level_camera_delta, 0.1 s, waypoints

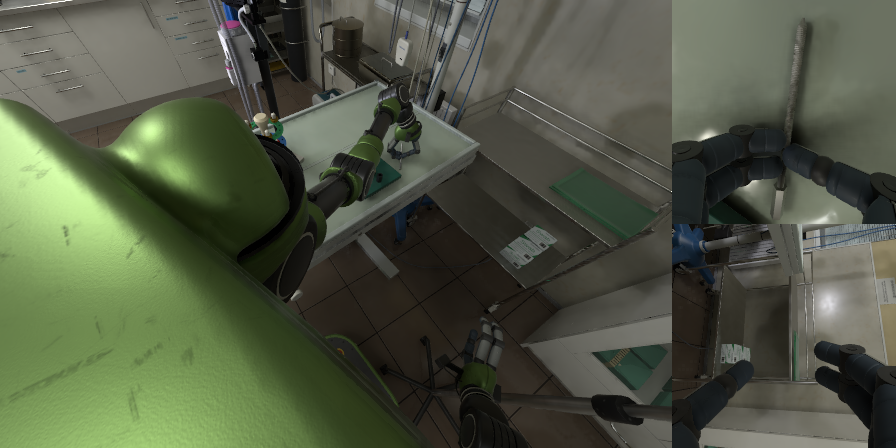R 340 615 103, 46 17 87, 8 -99 15, 49, tips 0 -34 145, 12 33 146, -12 33 146. L 249 640 727, 0 100 -2, 99 0 -17, 0, tips 0 8 129, 12 -7 130, -12 -7 130. Base. Head 52 57. Camera 642, 0 84 55, 100 0 0

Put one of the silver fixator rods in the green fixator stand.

R500499500499501500500t500500500i500499500m500499500 L500491500500500500500t500499499i500501499m500502499 B500500500 E495501
